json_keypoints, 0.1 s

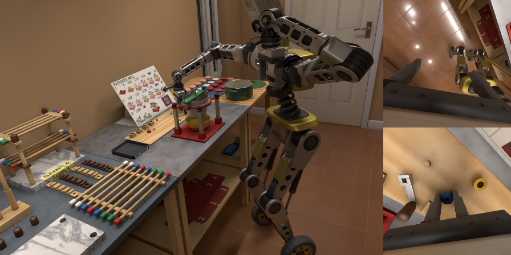R 401 -527 34, 1 0 -100, 6 -100 0, 26. L 240 299 391, 0 0 -100, -8 -100 0, 110. Base. Camera 762 1197 709, -21 -88 -43, -95 28 -10
{"right": {"points": [400.7, -526.5, 153.5, 400.0, -503.7, 33.5, 402.9, -549.5, 33.5]}, "left": {"points": [240.4, 299.5, 510.6, 235.2, 234.6, 390.7, 245.1, 364.2, 390.6]}, "base": [0.0, 0.0, 0.000]}

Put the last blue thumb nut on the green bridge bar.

{"right": {"points": [402.5, -514.1, 182.6, 400.3, -504.2, 62.6, 404.9, -523.8, 62.6]}, "left": {"points": [240.2, 299.7, 510.6, 235.0, 234.8, 390.7, 244.9, 364.4, 390.6]}}
